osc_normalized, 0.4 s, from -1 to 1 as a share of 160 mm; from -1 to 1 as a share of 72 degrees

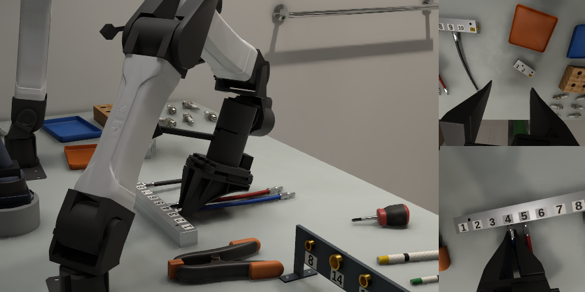R 272 -70 820, -33 -6 -94, -10 99 -3, 10. L 311 242 955, 0 2 -100, 4 100 2, 75. Camera -97 -1124 1278, 36 88 -30, 93 -37 2

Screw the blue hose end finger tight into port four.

[0.004, 0.033, 0.010, -0.107, -0.024, -0.002, 0.33, 0.000, 0.001, 0.000, 0.000, 0.000, 0.000, -1.00]
